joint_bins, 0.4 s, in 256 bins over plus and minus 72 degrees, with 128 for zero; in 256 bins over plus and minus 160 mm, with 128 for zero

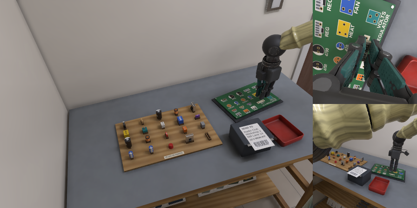R joints 147 63 8 114 -78 -57 132, 598 -511 68, -1 0 -100, -98 19 1, 9. Torso joints 680. Base. Camera 171 311 766, 65 -40 -65, -59 -80 -9

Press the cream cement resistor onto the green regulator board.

126 128 128 127 128 129 128 0 128 128 128 128
